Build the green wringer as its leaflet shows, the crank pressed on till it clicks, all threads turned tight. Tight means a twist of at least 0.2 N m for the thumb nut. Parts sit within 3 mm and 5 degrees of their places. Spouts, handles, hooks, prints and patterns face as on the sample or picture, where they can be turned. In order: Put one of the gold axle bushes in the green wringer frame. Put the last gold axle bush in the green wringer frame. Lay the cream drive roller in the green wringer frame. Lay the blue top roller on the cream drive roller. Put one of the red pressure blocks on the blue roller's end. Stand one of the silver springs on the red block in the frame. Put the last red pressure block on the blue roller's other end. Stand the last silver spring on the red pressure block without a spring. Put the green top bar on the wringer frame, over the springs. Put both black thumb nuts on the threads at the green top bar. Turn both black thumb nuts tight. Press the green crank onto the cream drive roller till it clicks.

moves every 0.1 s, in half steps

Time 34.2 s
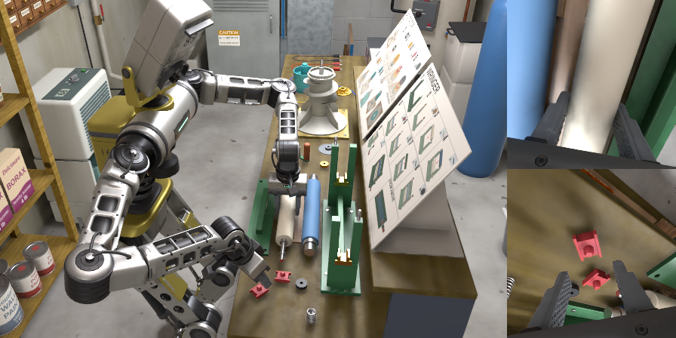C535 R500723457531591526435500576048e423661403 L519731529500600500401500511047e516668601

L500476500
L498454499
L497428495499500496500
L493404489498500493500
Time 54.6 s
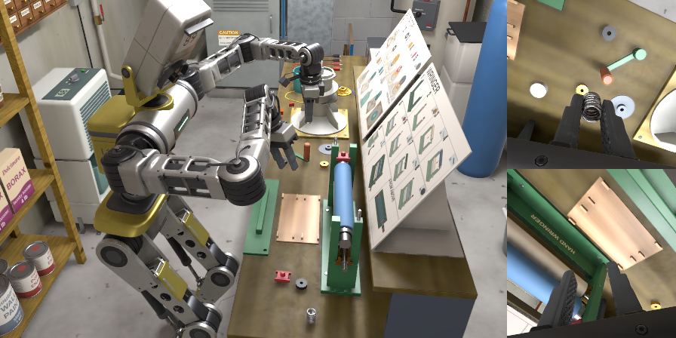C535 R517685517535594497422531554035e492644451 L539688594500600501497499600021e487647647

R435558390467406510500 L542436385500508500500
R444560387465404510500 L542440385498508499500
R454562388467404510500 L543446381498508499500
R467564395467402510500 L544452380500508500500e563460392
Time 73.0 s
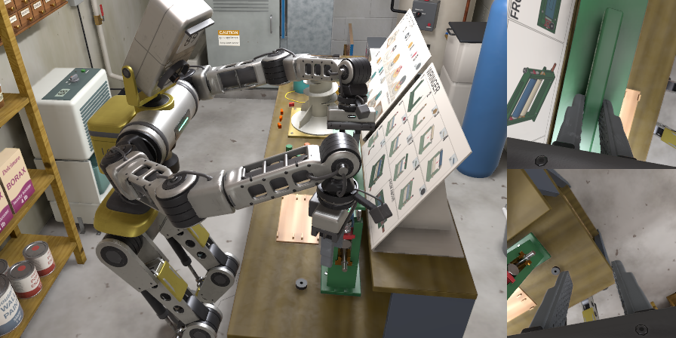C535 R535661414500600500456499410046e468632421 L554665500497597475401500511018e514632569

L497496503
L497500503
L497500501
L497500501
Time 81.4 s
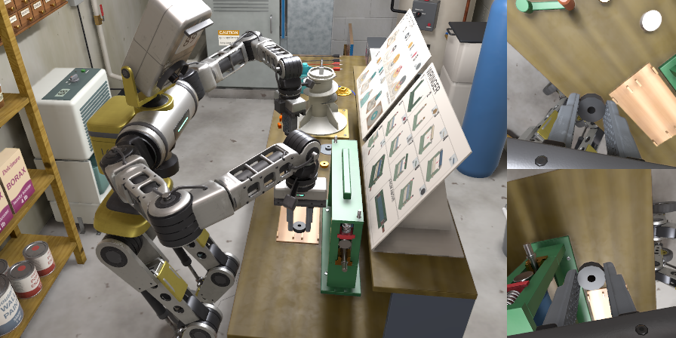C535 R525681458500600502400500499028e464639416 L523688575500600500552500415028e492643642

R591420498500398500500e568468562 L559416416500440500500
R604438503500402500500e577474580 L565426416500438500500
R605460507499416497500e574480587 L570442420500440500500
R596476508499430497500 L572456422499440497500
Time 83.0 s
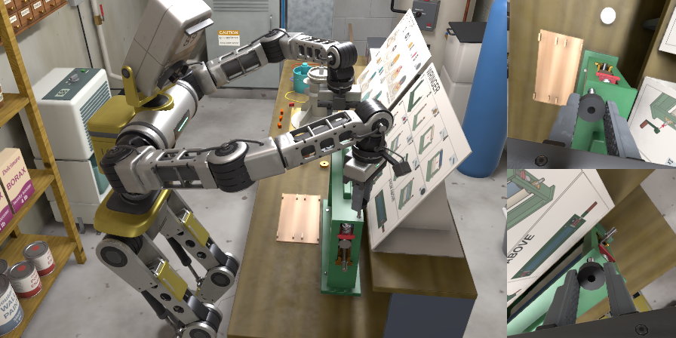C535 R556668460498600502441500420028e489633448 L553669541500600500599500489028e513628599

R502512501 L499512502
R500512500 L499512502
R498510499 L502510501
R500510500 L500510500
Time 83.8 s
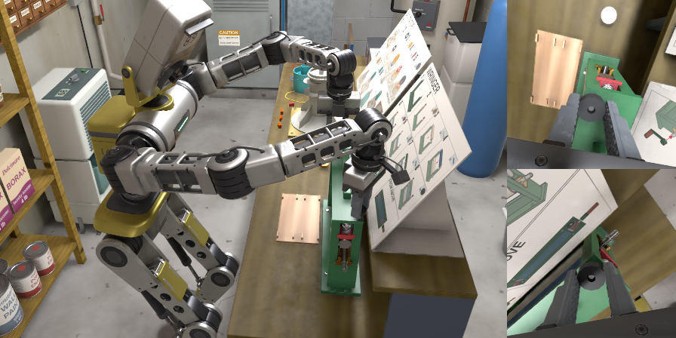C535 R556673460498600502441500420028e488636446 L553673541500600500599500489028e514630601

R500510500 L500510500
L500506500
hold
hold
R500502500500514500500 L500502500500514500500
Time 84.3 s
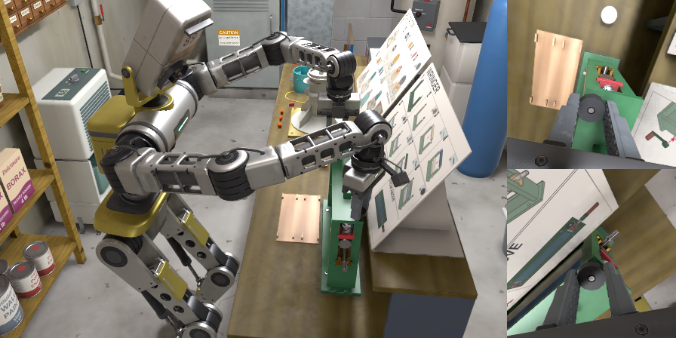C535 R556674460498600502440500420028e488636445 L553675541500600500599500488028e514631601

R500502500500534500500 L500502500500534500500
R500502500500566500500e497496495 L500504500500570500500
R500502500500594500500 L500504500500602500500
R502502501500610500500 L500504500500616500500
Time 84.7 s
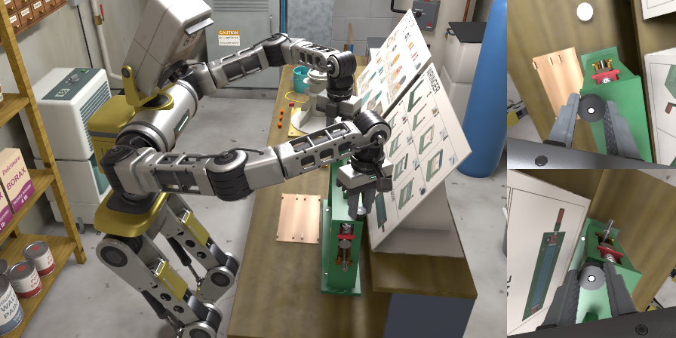C535 R556674460499600502407500463028e488636444 L553675541500600500576500436028e514632601

R502502501500612500500e496496494 L500504500500620500500
R502502501500612500500 L500504500500620500500
R502502501500612500500 L500504500500620500500
R502502501500614500500 L498504499500620500500
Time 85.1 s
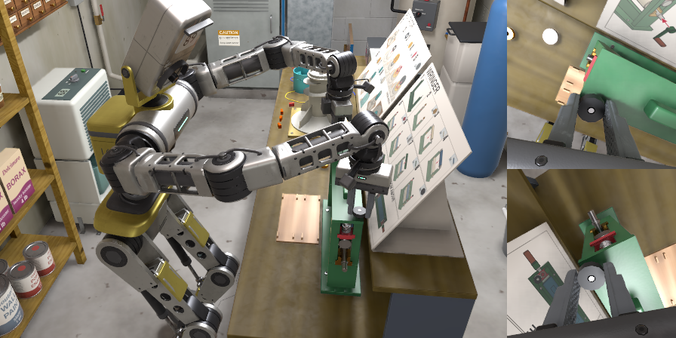C535 R556675460501600502411500545028e487635443 L553675541500600500499500400028e515634601

R502502501500614500500e495494496 L498504499500620500500
R502502501500612500500 L498504499500622500500
R502502501500612500500 L497504501502622501500
R502502501500612500500 L497504501502620501500
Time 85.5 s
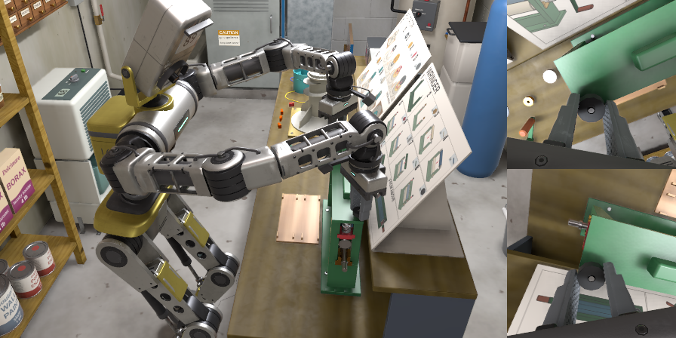C535 R556675460502600501464500593028e486635442 L553675541501600500429500429028e515636600

R502502501500612500500e497492501 L499504502501620503500
R502502501500612500500 L500502500499620502500
R503502499500612500500 L500504500500620500500
R503502499500614500500 L500504500500620500500
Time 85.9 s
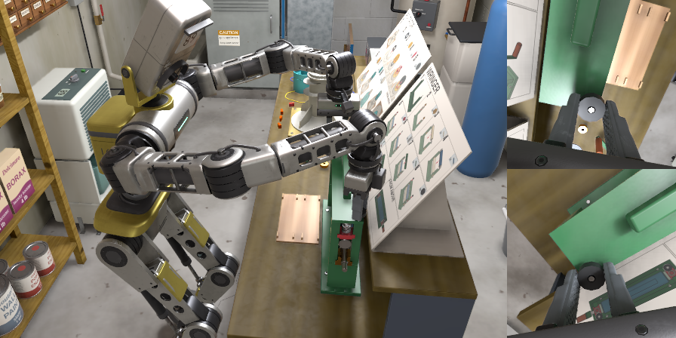C535 R556675460502600499544500590028e486634443 L553675541501600500401501510027e516638600

R503502499500614500500e500494506 L499504502501620503500
R503502499500612500500 L499504502502620501500
R503502499500612500500 L499504502500618500500e496488505
R503502499500614500500 L499504502502618501500
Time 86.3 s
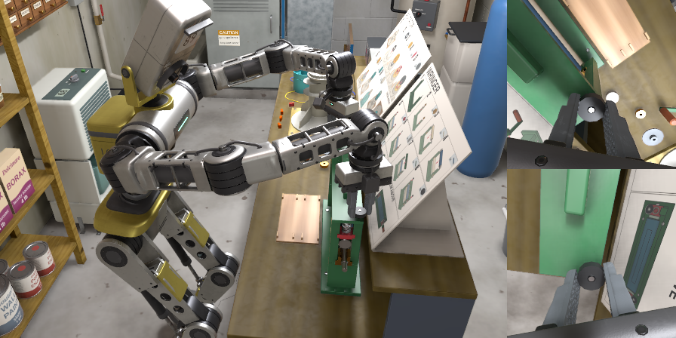C535 R556675460500600498599500517028e487633444 L553675541500600500454501589027e516638600

R501502498500614500500 L499504502502618501500
R501502498500612500500e502492507 L499504502502620501500
R501502498500612500500 L499504502502620501500
R501502498500614500500 L499504502502618501500e500500500
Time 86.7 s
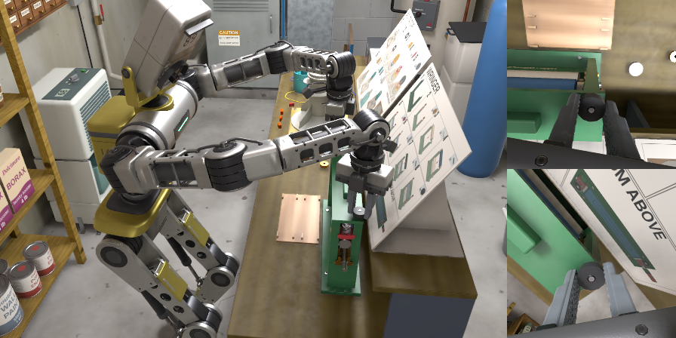C535 R556675460499600498578500438028e487632446 L553675541500600500540500592027e516638600

R501502498500606500500 L499504502502610501500
R501502498500566500500 L499504502502570501500
R501502498500524500500 L499502502502526501500
hold
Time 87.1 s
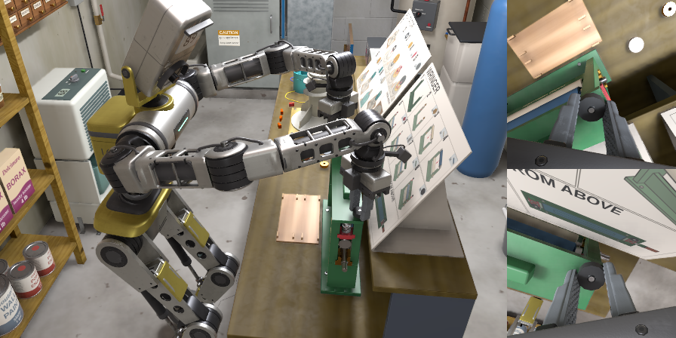C535 R556675460498600499548500412028e487632446 L553675541500600500574500567027e516638600

hold
R501502498500486500510 L499504502502486501511
R501502498500466500500 L499504502502466501500
R501502498500432500500 L499502502500432500500
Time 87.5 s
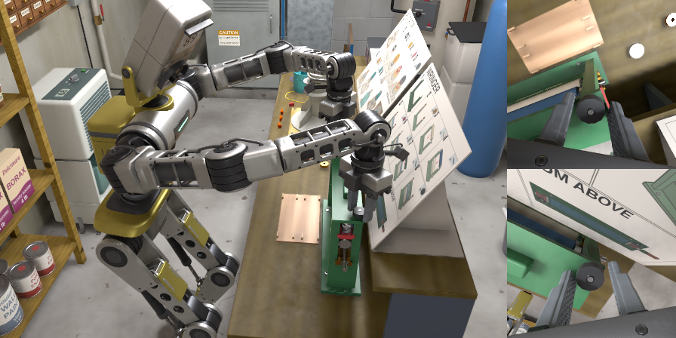C535 R556675460498600499557500418038e487632446 L552675541500600500566500575038e516638600

R502500501500402500500e498496499 L500498500500402500500
R499498502500388500500 L500498500500390500500
R499498502500384500500 L501500498500388500500
R500500500500384500500 L501500498500386500500
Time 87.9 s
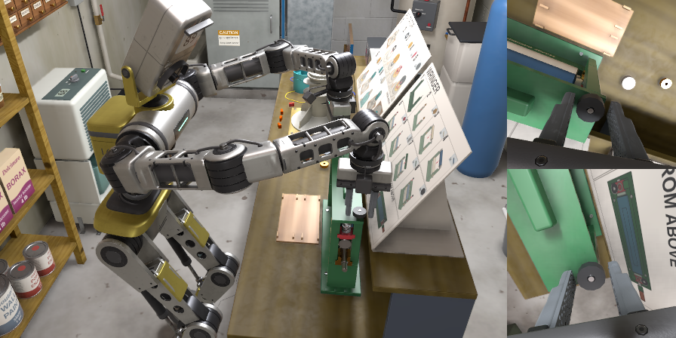C535 R556675460500600498600500493038e487632445 L553675541500600500485500599038e516637601

R502500501500386500500 L500500500500386500500
R500500500502386501500e497500495 L500500500500388500500
R500500500502386501500 L500500500500388500500
R500498500500386500500 L500500500500388500500e498490499
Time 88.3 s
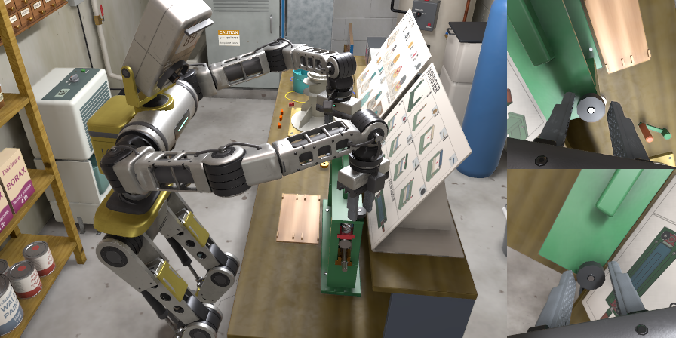C535 R556675460501600499571500570038e487633444 L552675541500600500416500555038e516636600

R500500500500384500500 L500500500500386500500
R500500500500384500500 L500500500500386500500
R500502500499386502500e499500502 L500500500500388500500
R500500500499386502500 L500500500500388500500
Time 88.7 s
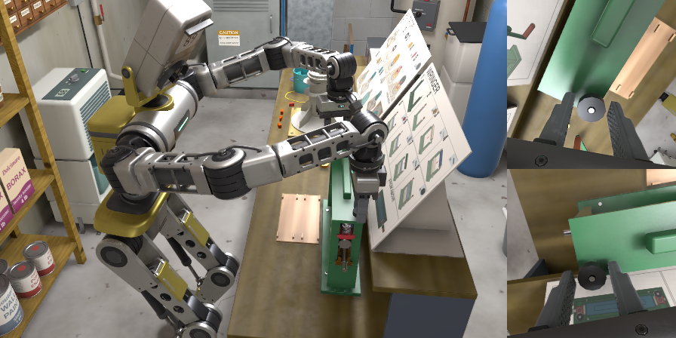C535 R556675460501600500504500600038e487634443 L553675541500600500401500485038e515635601

R499498502500386500500 L500500500500386500500e495486503
R500500500500384500500 L500500500500386500500
R500500500500384500500 L500500500501388498500
R500500500498386499500 L500500500500388500500
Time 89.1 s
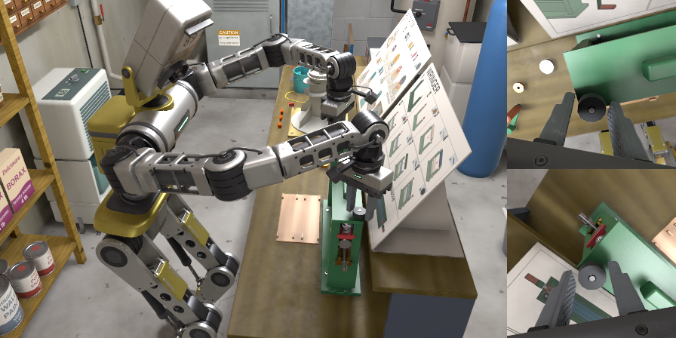C535 R556675460501600501420500561038e487635443 L552675541500600500455500411038e514632601

R500500500498386499500e501498503 L500500500500388500500
R500500500500386500500 L500500500500386500500
R500500500500386500500 L500500500500386500500
R500500500498384499500 L500500500500388500500
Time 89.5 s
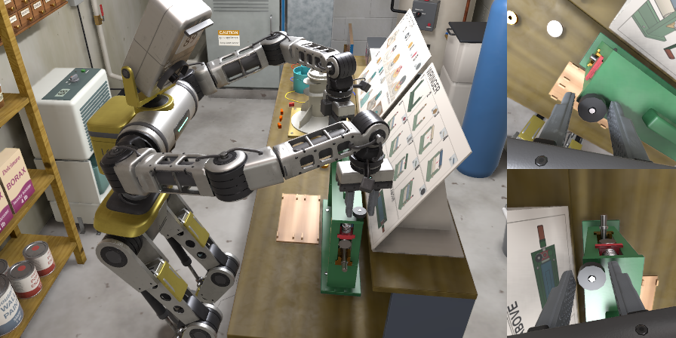C535 R556675460500600501402500480038e488636444 L553675541500600500536500407038e514630601

R500500500498384499500e500500500 L500500500500388500500
R500500500498386499500 L500500500500388500500
R500500500500394500500 L500500500500386500500
R500500500500432500500 L500500500500386500500e492480498
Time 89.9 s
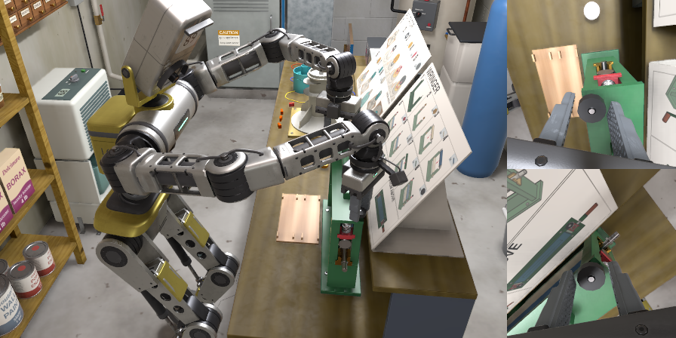C535 R556675460500600500445500416038e488636444 L553675541500600500594500465038e513628601

R500500500500474500500 L500500500500396500500
L500500500500434500500
L500500500
R502500501 L500500500500496500500
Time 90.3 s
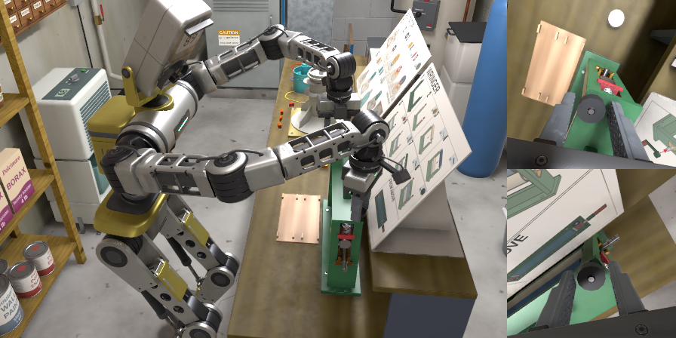C535 R556675460500600500449500414038e488636444 L553675541500600500600500504038e512625600

hold
hold
R500500500500514500486 L500500500500514500486
R500500500500534500500e496494499 L500500500500534500500
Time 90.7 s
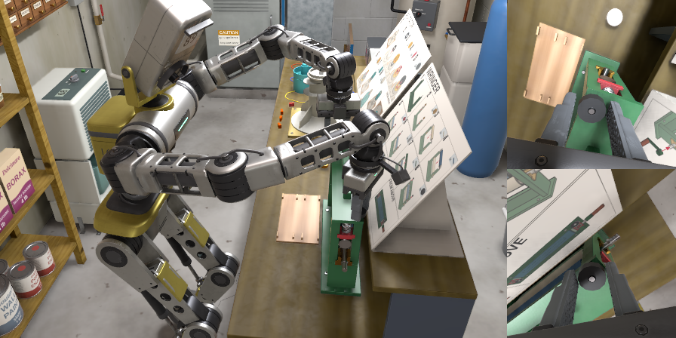C535 R556675460500600500443500418029e488636444 L553675541500600500600500497027e512626601

R500500500500568500500 L500500500500566500500
R500500500500598500500 L500500500500596500500
R500500500500610500500 L500500500500610500500
R500500500500614500500e496494499 L500500500500612500500
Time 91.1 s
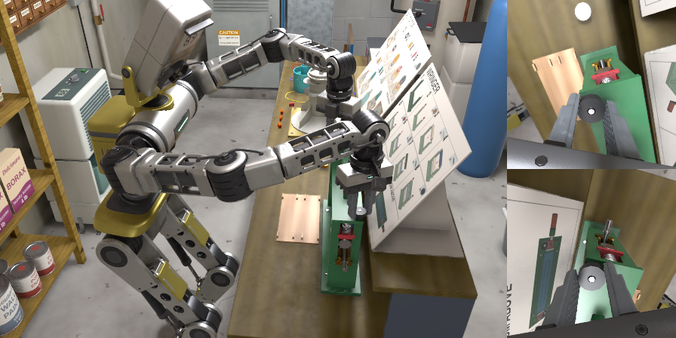C535 R556675460500600500403500475029e488636444 L553675541500600500575500433027e513628601

R500500500500614500500 L498500499500612500500
R500500500500614500500 L497500501502612501500
R500500500500614500500 L497500501502614501500
R500500500500616500500e497492501 L497500501500614500500
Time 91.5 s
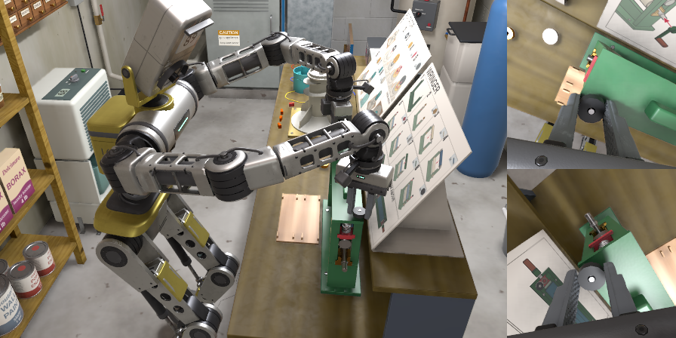C535 R556675460500600500412500547029e487635444 L553675541500600500511500401027e514631601

R502500501500616500500 L499500502499612502500
R502500501500614500500 L499500502502612501500
R502500501500614500500 L499500502502612501500
R502500501500614500500 L499500502500612500500
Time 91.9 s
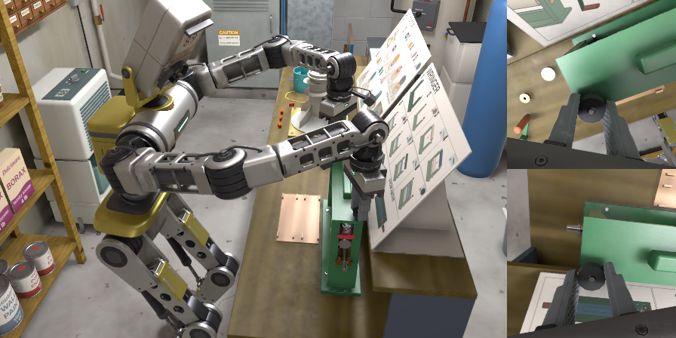C535 R556675460500600500477500597029e487635444 L553675541500600500433500425027e515633601

R502500501500614500500e498494499 L499500502500612500500e500504500
R502500501500614500500 L499500502502614501500
R503500499500616500500 L499500502502614501500
R503500499500616500500e496494501 L499500502502612501500
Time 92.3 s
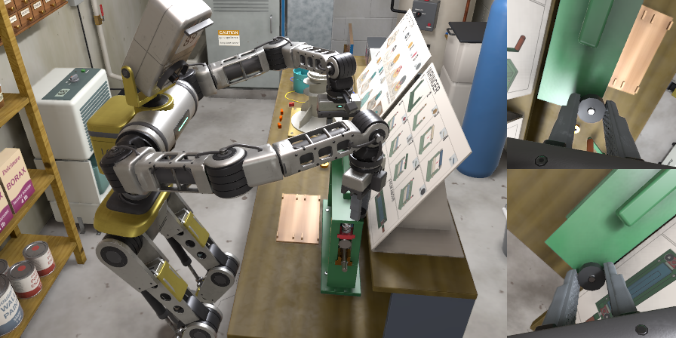C535 R556675460500600500567500575029e487634444 L553675541500600500401500510027e515635601

R503500499500614500500 L501500503500612500500
R503500499498614499500 L501500503500612500500
R503500499498614499500 L501500503500612500500
R501500498500616500500e498494499 L501500503500612500500
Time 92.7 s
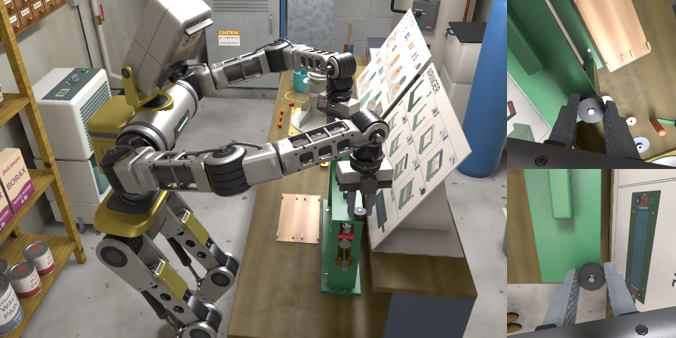C535 R556675460500600500599500510029e487633444 L552675541500600500433500574027e516637601

R501500498500616500500 L501500503501612498500
R501500498498614499500 L501500503501612498500
R501500498500614500500e497492501 L501500503500612500500
R501500498500606500500 L502500501500612500500
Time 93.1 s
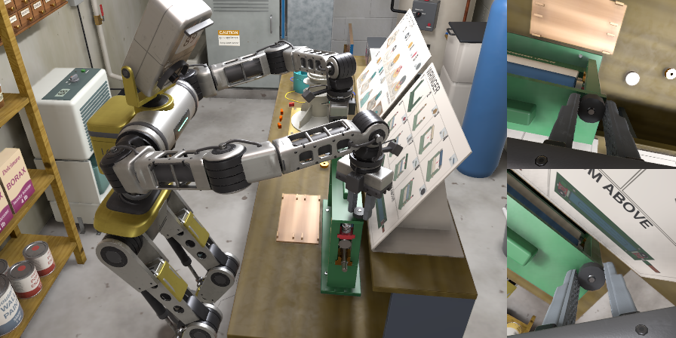C535 R556675460500600501573500432029e487632444 L552675541500600500510500600027e516638600

R501500498500568500500 L502500501500612500500
R500500500500526500500 L502500501500606500500e500500500
L502500501500566500500
L500500500500524500500
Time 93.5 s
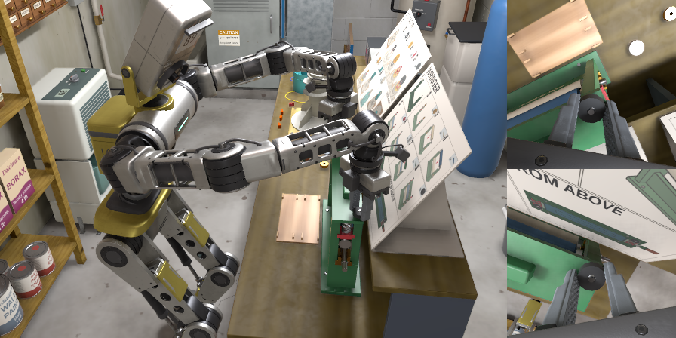C535 R556675460500600500549500413029e487631444 L552675541500600500571500570027e516639600

hold
hold
R500500500500484500510 L500500500500486500511
R500500500500466500509 L500500500500466500500
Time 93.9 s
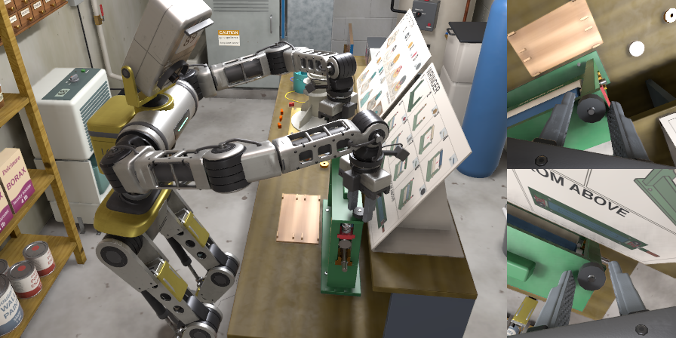C535 R556675460500600500556500417039e487631444 L552675541500600500568500574038e516639600

R500500500500432500500 L500500500500432500500
R498502499498402499500 L500500500501400498500
R498502499498388499500e501500498 L500500500501386498500
R500500500499384502500 L500500500500384500500
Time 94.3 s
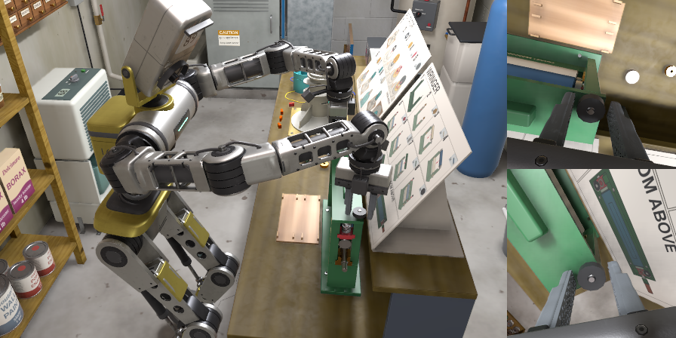C535 R556675460501600500597499474038e486632444 L552676541500600500502500600038e516638600

R502498501500384500500 L500500500500384500500
R500500500500384500500 L500500500500384500500e497488501
R499500497500384500500 L501500498500384500500
R500500500500384500500 L500498500500384500500
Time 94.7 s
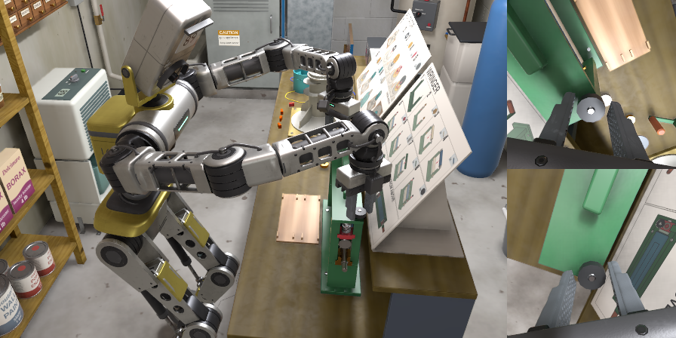C535 R556675460500600500582499557038e487633444 L552676541500600501425499566038e516636600

R500502500500384500500e502502501 L500500500500384500500
R500500500500384500500 L500500500498382499500
R500498500500382500500 L500500500500382500500
R500500500498382499500e502500501 L500500500500384500500
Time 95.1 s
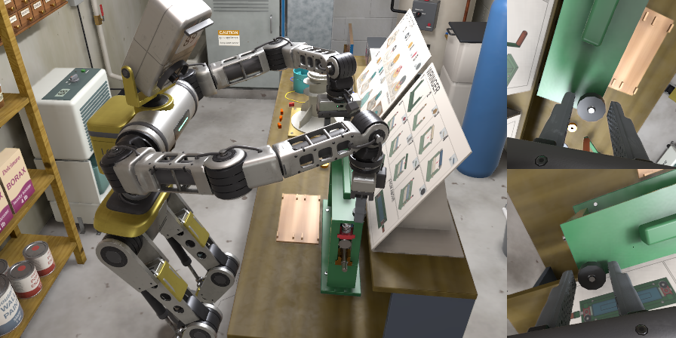C535 R556675460500600501510499600038e487635444 L553675541499600500401499485038e515635601

R500500500498384499500 L500500500500384500500
R500498500500384500500 L500498500500384500500e496484501
R500500500500384500500 L500498500500384500500
R500502500500384500500 L500500500500384500500
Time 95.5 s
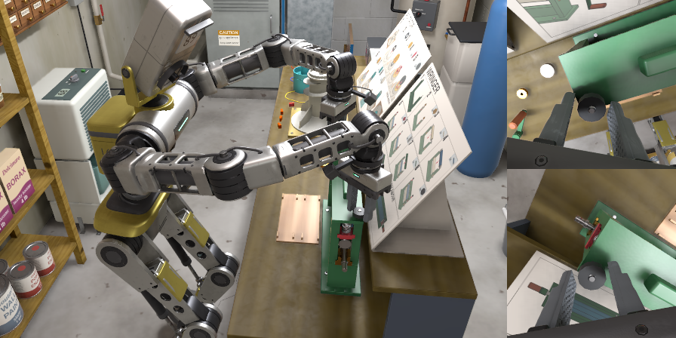C535 R556675460500600500431500572038e487635444 L553675541500600500447500415038e514632601

R500500500500384500500e500500500 L500500500500384500500
R500500500498384499500 L500500500500382500500
R500500500498384499500 L500500500502382501500
R500502500500384500500 L500500500502384501500
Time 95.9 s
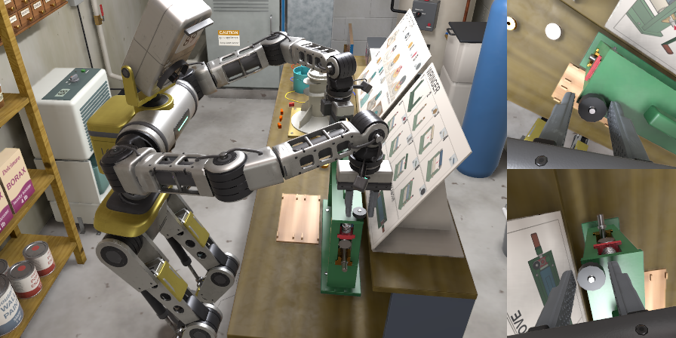C535 R556675460500600500400500505038e487636443 L553675541500600500520500402038e514631601

R500500500500384500500e500498500 L500500500500384500500
R500500500500384500500 L500500500500384500500
R500498500500384500500 L500500500500384500500
R500500500500392500500 L501498498500392500500e495484496
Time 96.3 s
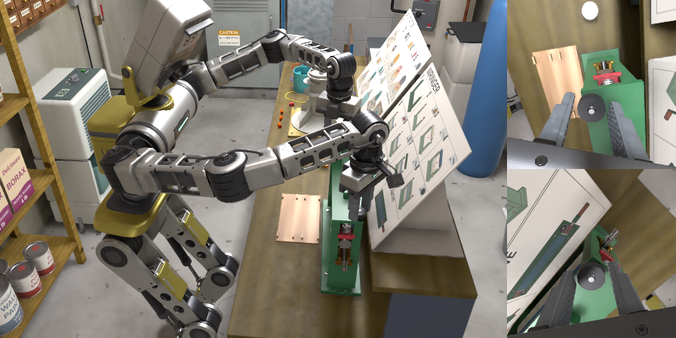C535 R556675460500600500431500427038e488636444 L553675541500600500588500452038e513629601

R500500500500432500500 L500500500500432500500
R500500500500474500500 L500500500500474500500
hold
hold
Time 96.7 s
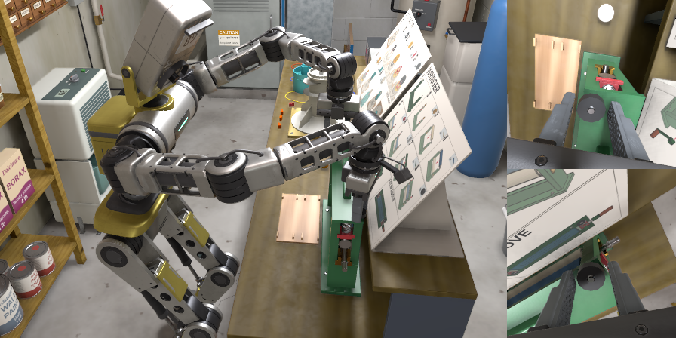C535 R556675460500600500457500410038e488637444 L553675541500600500598500481038e513627600

R500500500500516500486 L500500500500516500486
R500500500500536500500 L500500500500536500500
R500500500500568500500e498492499 L500500500500568500500
R500500500500598500500 L500500500500598500500
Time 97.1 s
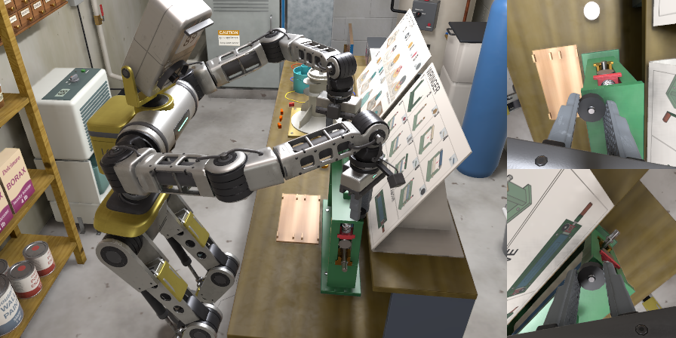C535 R556675460500600500427500432027e488636444 L553675541500600500584500446028e513628600

R500500500500614500500 L500500500500614500500
R500500500500616500500 L500500500500616500500
R500500500500616500500e498494499 L497500501500616500500
R500500500500616500500 L497500501500618500500
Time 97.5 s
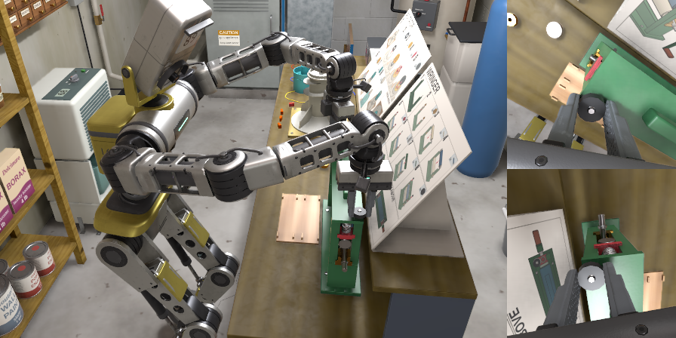C535 R556675460500600500400500500027e487635443 L553675541500600500525500403028e514631601

R500500500500616500500 L497500501500618500500
R500500500500616500500 L497500501500616500500
R500500500500616500500e499494502 L497500501500616500500
R500500500500616500500 L497500501502616501500
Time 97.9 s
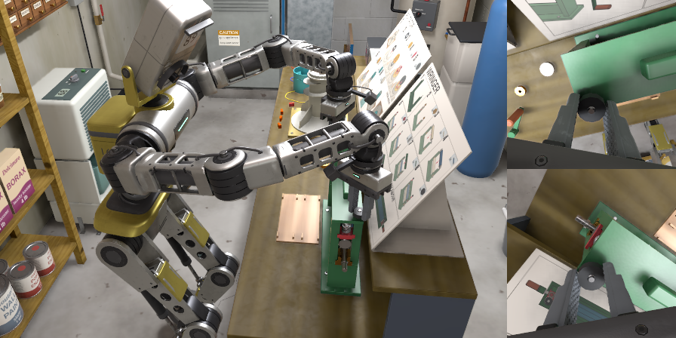C535 R556675460500600500435500576027e487635443 L553675541500600500442500418028e515633601

R500500500500616500500 L497500501502618501500e500504500
R500500500500618500500 L499500502502618501500
R500500500500618500500e499494502 L499500502500616500500
R502500501500616500500 L499500502500616500500
